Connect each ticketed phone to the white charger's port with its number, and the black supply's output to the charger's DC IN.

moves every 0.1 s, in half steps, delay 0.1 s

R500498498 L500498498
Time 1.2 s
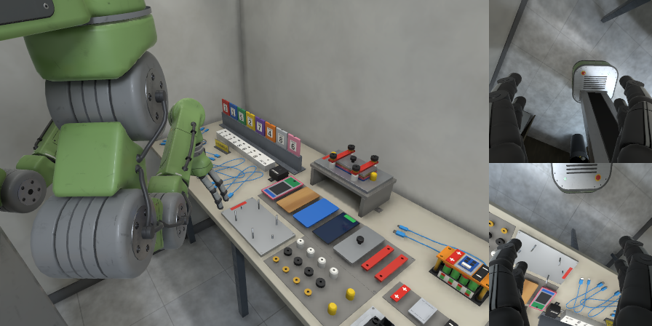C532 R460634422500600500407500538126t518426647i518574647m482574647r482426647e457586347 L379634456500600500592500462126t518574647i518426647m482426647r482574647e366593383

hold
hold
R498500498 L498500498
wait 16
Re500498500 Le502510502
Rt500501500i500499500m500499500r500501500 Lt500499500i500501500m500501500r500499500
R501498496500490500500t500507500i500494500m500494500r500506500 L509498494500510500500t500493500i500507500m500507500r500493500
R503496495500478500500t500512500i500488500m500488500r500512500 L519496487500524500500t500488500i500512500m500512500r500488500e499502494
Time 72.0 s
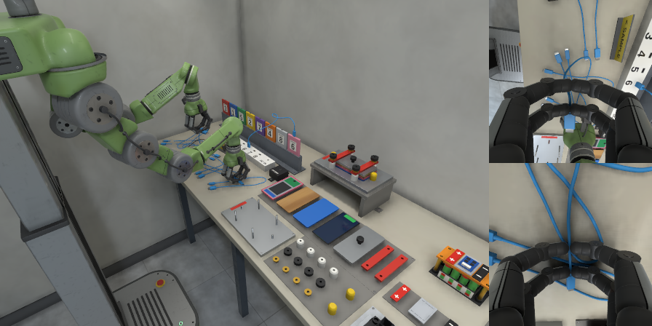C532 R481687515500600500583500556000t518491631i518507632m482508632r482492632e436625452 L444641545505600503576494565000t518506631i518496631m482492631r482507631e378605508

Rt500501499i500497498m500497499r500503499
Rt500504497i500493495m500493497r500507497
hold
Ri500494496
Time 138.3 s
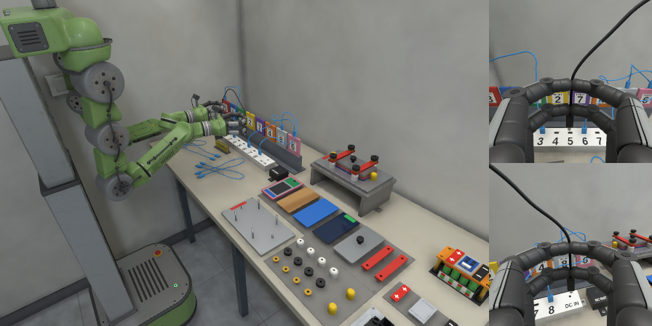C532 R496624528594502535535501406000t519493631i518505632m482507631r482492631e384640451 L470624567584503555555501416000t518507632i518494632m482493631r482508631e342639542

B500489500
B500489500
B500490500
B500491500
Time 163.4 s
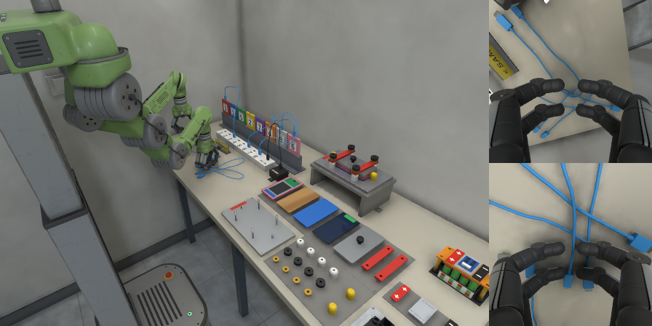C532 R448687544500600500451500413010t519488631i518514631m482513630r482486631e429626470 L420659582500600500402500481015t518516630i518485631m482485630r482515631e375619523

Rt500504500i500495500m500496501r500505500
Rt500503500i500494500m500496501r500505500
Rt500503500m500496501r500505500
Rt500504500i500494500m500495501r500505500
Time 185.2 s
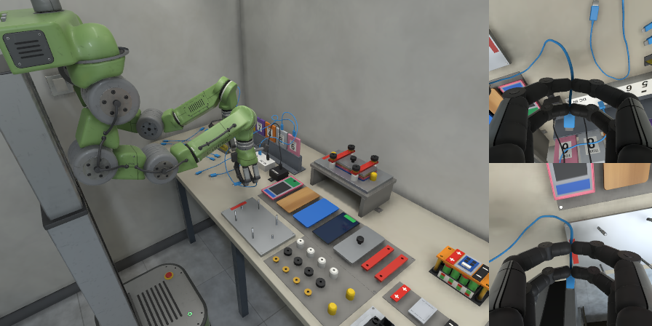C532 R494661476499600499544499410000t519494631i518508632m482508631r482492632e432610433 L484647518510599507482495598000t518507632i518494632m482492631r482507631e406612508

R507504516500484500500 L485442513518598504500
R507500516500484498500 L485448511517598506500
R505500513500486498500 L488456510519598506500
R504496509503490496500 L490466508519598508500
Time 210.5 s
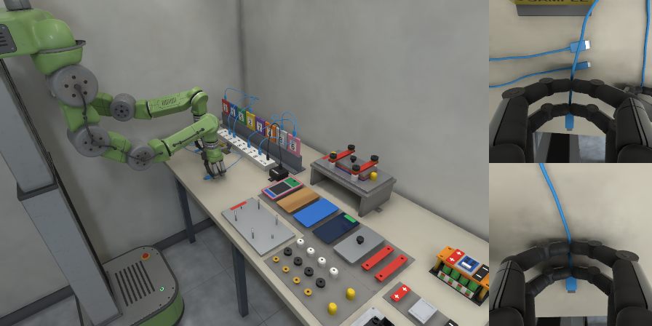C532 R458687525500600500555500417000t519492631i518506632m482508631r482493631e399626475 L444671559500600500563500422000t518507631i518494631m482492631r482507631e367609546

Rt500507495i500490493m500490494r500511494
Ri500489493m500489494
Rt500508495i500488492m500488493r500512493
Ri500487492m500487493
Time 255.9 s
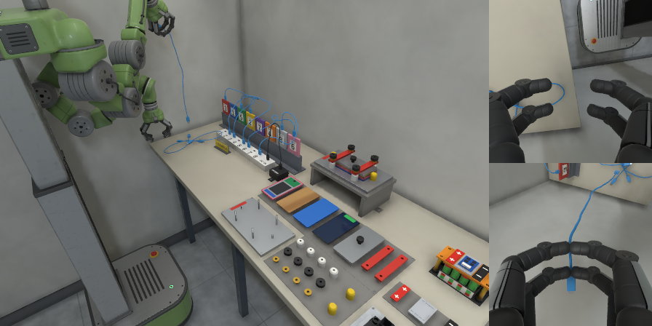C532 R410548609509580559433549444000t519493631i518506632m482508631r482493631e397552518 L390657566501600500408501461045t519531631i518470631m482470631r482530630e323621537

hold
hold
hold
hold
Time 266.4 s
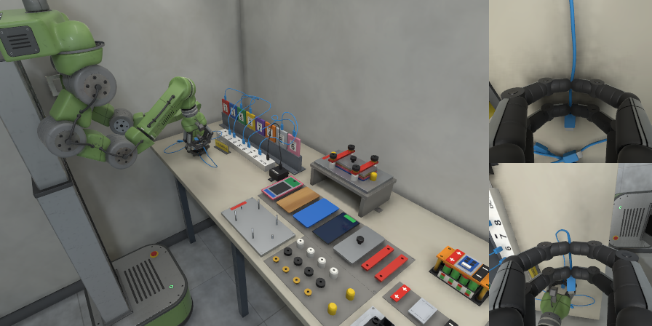C532 R448644518512599512416517448000t519493631i518506632m482508631r482493631e391615462 L432687574500600500410500456000t519507631i518493631m482493631r482508631e359627550

R489542533 L498486500t500493496i500510494m500510494r500490494
R489542533 L500472500m500511493r500489493
R490540531500496500500 L500454498500506500500t500493495i500511493m500512493r500488493
R493538527500492498500 L500438498500514500500t500492494i500512492m500513492r500487492
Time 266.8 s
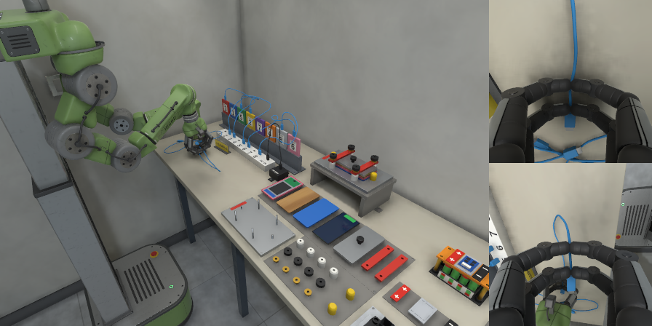C532 R447653524512599511416516449000t519493631i518506632m482508631r482493631e392620464 L432685574500600500410500456000t519507631i518493631m482493631r482508631e359627550

R498532520500482498500 L503434496502534498500i500513492
R505526513498472498500 L507436495502556498500t500491494i500513491m500514491r500486491
R513520505497464495500 L509444494503578496500
R516518501495458493500 L509452494505592497500
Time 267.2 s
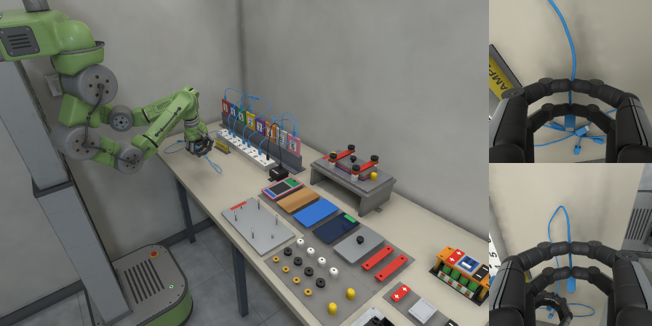C532 R447660529512599512423516439000t519493631i518506632m482508631r482493631e393623465 L433672574501600501402502478000t519506631i518494631m482493631r482508631e360623550

R516516499495454493500 L509454494507598497500
R516514499495452495500 L510454492508600500500
R519514498495454495500 L512454492508600500500
R519514498493454493500e505502503 L512456492508600500500e505464497
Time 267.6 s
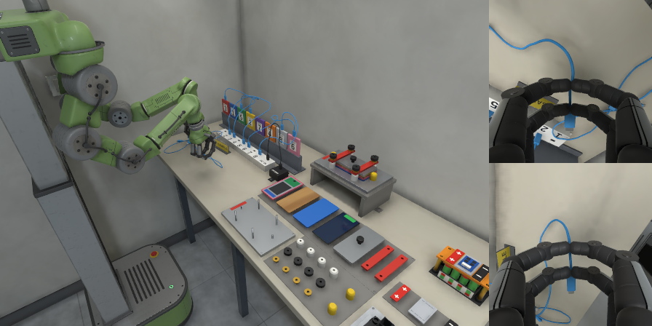C532 R450664529512599512446516417000t519493631i518506632m482508631r482493631e394623466 L436662573505600503410503543000t519506631i518494631m482493631r482508631e361617549

R516516499493454493500 L511454494508600500500
R518514500495454493500 L511454494510600500500i500513492
R516516499495454495500 L510456492512600500500
R516514499495454495500 L512454492512600500500
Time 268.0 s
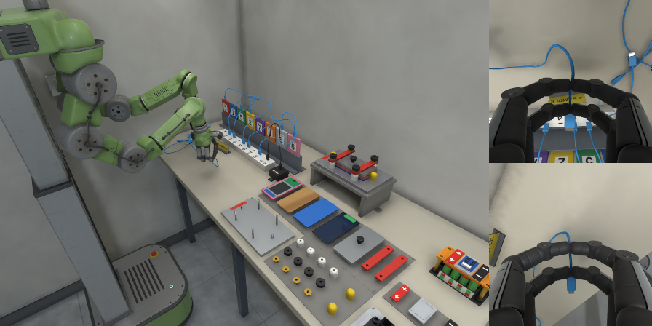C532 R455667529512599511477514404000t519493631i518506632m482508631r482493631e395623467 L439653571508600505460499592000t519506631i518494631m482493631r482508631e361610549

R518514500495454493500 L512454492514600503500
R516514499495454493500 L510456492514600503500
R515508499495460493500 L507460493514600503500e507486497
R508504500497466493500 L505468495516598503500e506496499
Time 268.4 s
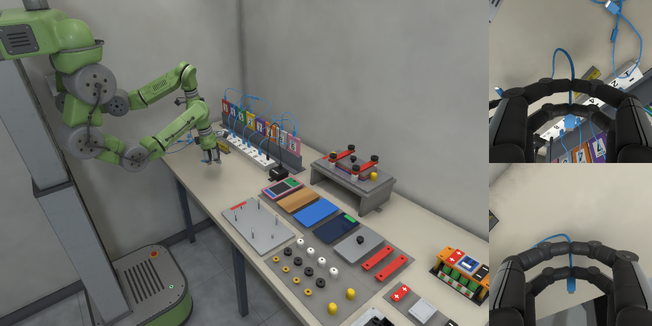C532 R459670529512599512510511401000t519493631i518506632m482508631r482493631e397623468 L441644570511599508529489595000t519506631i518494631m482493631r482508631e362604548

R504498499500476492500 L503476496515598505500e504498499
R500494500500482490500 L500482498515600507500e502498500
R498492500500486490500 L498490500515600507500e502500500
R496492499500488492500 L498492500515600507500e500502500
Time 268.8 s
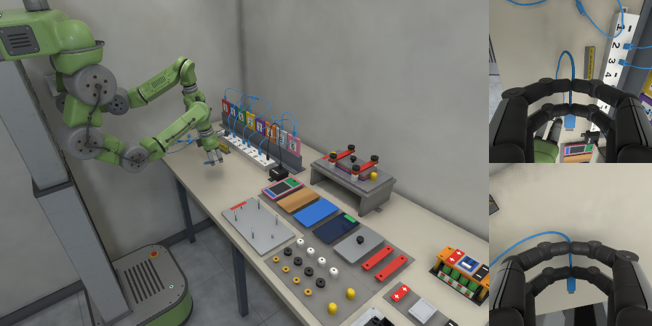C532 R460670529515598513529508405000t519493631i518506632m482508631r482493631e396623467 L442639569514599509583484553000t519507631i518494631m482493631r482508631e363603548

R498490498500488492500 L498490500517598507500e498500500
R498490498500488490500 L498490500517598507500e498500500
R502486500503488486500e493498494 L500490500520594504500e496506497
R507480504506490481500e485498485 L504490503522586500500e491510496
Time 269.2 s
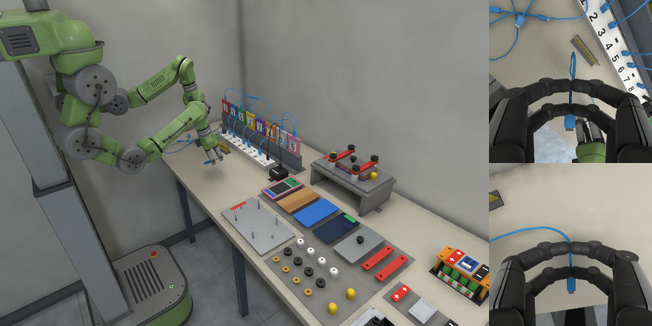C532 R460669529520597514538506408000t519493631i518506632m482508631r482493631e394624466 L443637569515598510598486485000t518507631i518494631m482493631r482508631e362603547

R523464509511494465500 L515486507531568488500
R538448516516500452500 L526484511538550473500
R551436520522502441500 L536484515545532458500
R560428524526504434500 L543482519549520449500
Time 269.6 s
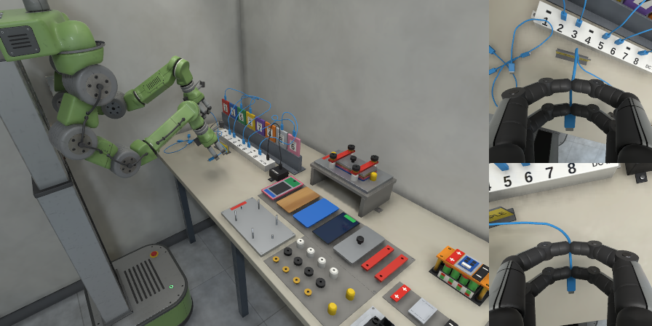C532 R466662531540589522543503410000t519493631i518506632m482508631r482493631e390625462 L446635571529593520577489437000t518507631i518494631m482493631r482508631e358607546

R564424525528506430500 L547482522550514445500
R564424525529506428500 L549482522550512443500
R566426526529504428500 L550482524552510443500
R568426528529504428500 L550482524552508443500
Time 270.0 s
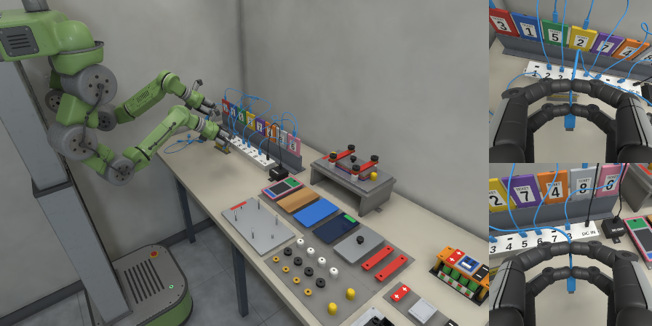C532 R480646536576556533540499408000t519494631i518506632m482508631r482493631e386629457 L457631576562566543564488424000t518507631i518494631m482493631r482508631e347620542

R568428528529504428500 L550484524554506444500
R569432532528504432500 L553490523554506446500
R574448546524500444500 L553510521546504454500
R582462559517496458500 L553538521536504464500
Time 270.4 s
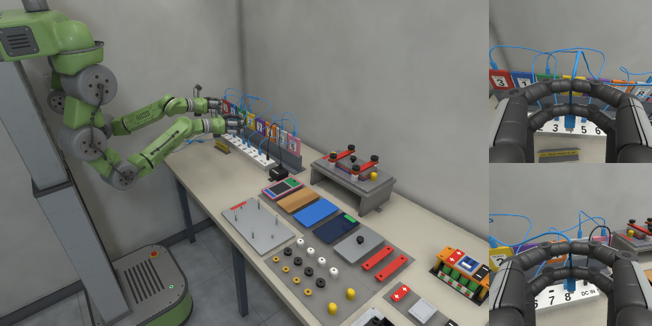C532 R494630542593507536537498407000t519494631i518506632m482508631r482493631e388635460 L468626582581519555557495418000t518507631i518494631m482493631r482508631e342630542

R589482573511492474500 L555574521521502478500
R594496580507490487500 L551598520510502490500
R585506574503488496500 L541602518
R570512559500486500500 L531594517
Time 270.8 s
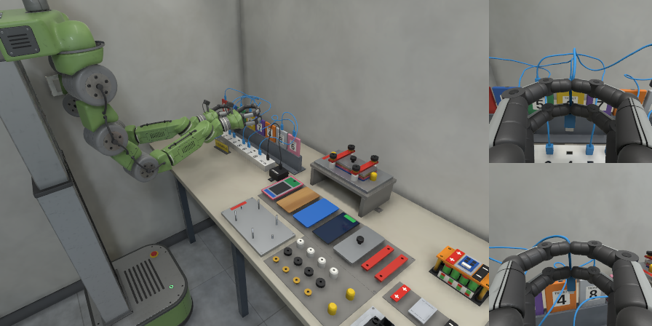C532 R512625557590484540541499409000t519494631i518506632m482508631r482493631e403637475 L479639586583495555555500417000t518507631i518494631m482493631r482508631e350636543

R542514537497486504500 L518576510
R521514517497488505500 L507560504
L502542502
R502502498 L500526500
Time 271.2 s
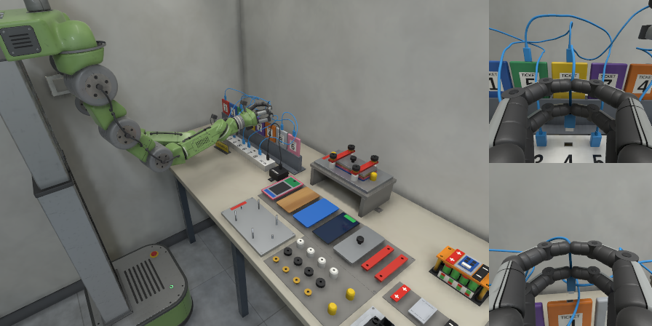C532 R522628566586485549549498413000t519494631i518506632m482508631r482493631e412634482 L484655589583495555555500417000t518507631i518494631m482493631r482508631e358637544

R500498498
L498504500
hold
hold
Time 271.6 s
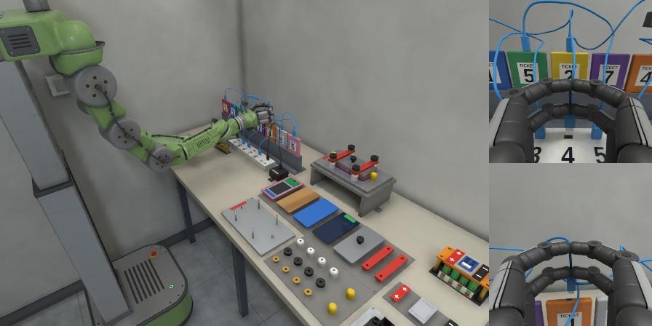C532 R523629566586486549550499413000t519494631i518506632m482508631r482493631e413634482 L485659589583495555555500417000t518507631i518494631m482493631r482508631e360637545

hold
hold
R496496499
L498496502
R496496499
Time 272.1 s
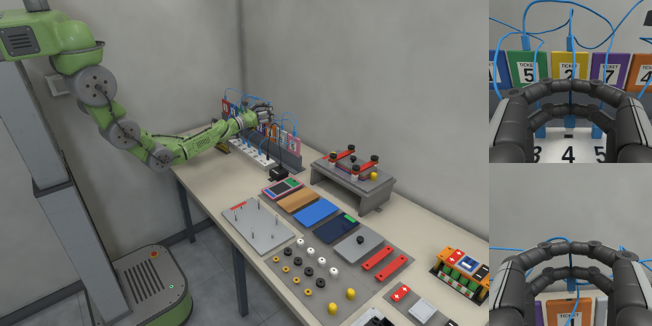C532 R523628566586486549550498413000t519494631i518506632m482508631r482493631e413634482 L485659589583495555555500417000t518507631i518494631m482493631r482508631e360637545

hold
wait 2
R498500500 L498502500500500502500
R498504502 L500508500498500502500
R497508504 L500512500497500504500
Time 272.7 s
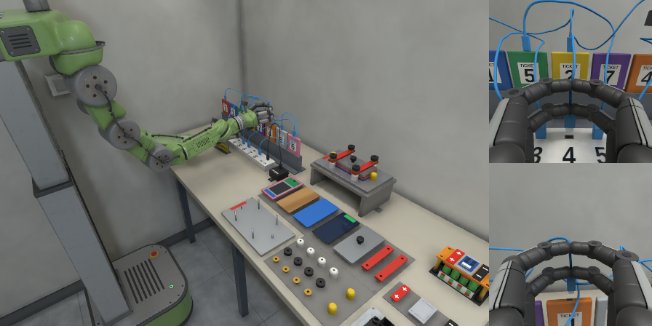C532 R523628566586486549550498413000t519494631i518506632m482508631r482493631e412634482 L485659589583495555555500417000t518507631i518494631m482493631r482508631e360637545

R497512504 L500512500497498504500
R498512502 L500512500
R498512502 L500510500500500502500
R498506500 L498508500
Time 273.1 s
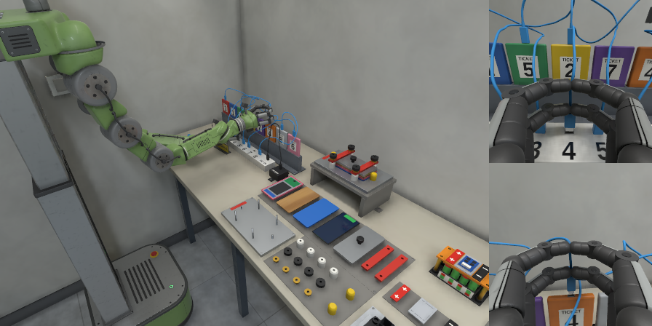C532 R523631567586486549550498413000t519494631i518506632m482508631r482493631e413634483 L485662590583498556556500417000t518507631i518494631m482493631r482508631e361636545

R498506500 L498506500
hold
hold
hold
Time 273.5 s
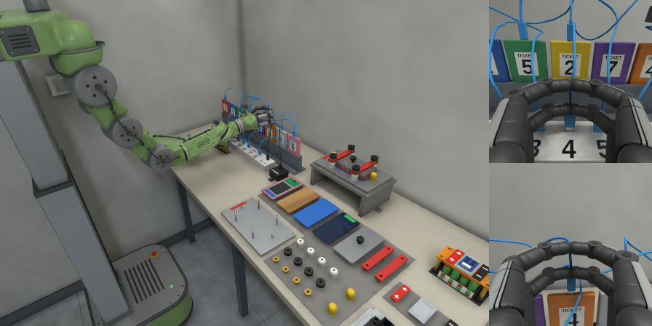C532 R523632567586486549550499413000t519494631i518506632m482508631r482493631e413634483 L485663590583498556556500417000t518507631i518494631m482493631r482508631e362636545

R498510498499500504500 L496508499
R498518498498498508500 L494514499498500502500
R496526497 L495522497
R495534497 L495530497
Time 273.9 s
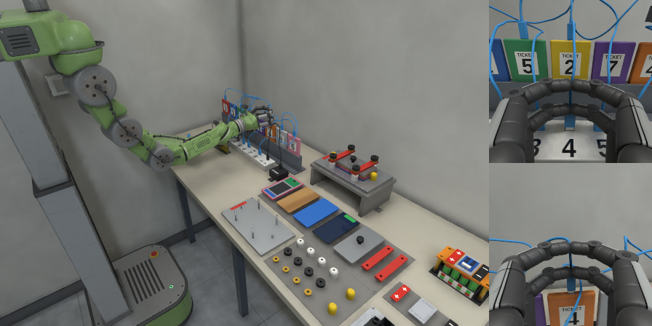C532 R523632567586487550550500413000t519494631i518506632m482508631r482493631e413634483 L485664590583498556556500417000t518507631i518494631m482493631r482508631e362636545

R496534497 L495536497
L494538499
L496536499
R502522502
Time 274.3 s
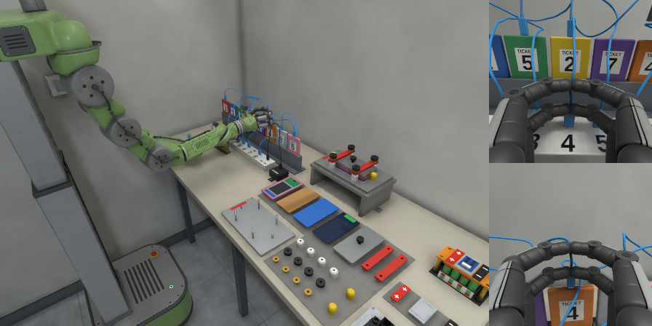C532 R522633566586487550550500414000t519494631i518506632m482508631r482493632e413634483 L484666589583498556556499417000t518506631i518494631m482493632r482508631e364635545

R504510503 L496524499
R504500503 L496520501
R504498503 L498510502
L498500502
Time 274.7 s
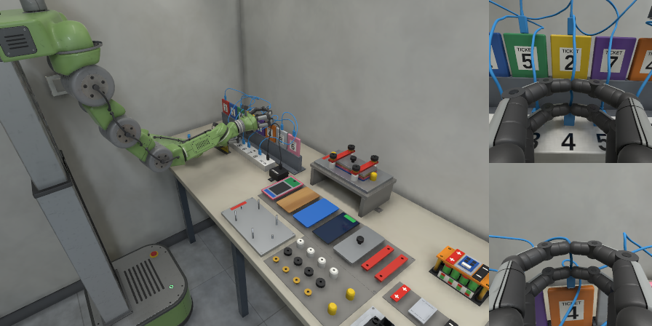C532 R522633566586489550550500414000t519494631i518506632m482508631r482493632e413634483 L485666589583498556556499417000t518506631i518494631m482493632r482508631e363636545

R500500502 L498498500
L498498500
hold
hold
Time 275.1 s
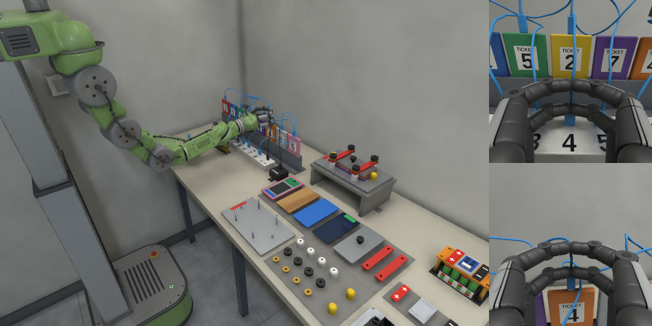C532 R523633567586489550550500414000t519494631i518506632m482508631r482493631e413634483 L485666590583500556556500417000t518506631i518494631m482493632r482508631e362636545

R493500496498504502500
R491502496495508505500
R491510496
R493520496
